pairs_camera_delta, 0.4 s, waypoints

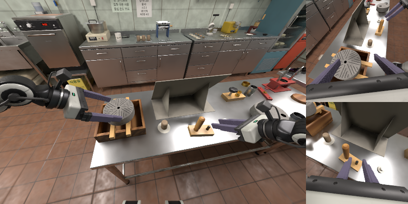R 317 105 496, -30 11 95, 88 -35 32, 40. L -178 27 449, 59 21 78, 57 58 -58, 128. Base. Head 0 45. Camera 547, 0 -71 -70

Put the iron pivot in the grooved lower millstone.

R: position x=-3 y=+24 z=+52 rotation rx=+1.9 ry=+0.2 rz=+3.9 | L: position x=+0 y=+0 z=+0 | base forward=+0 left=+0 turn_left=+0.0
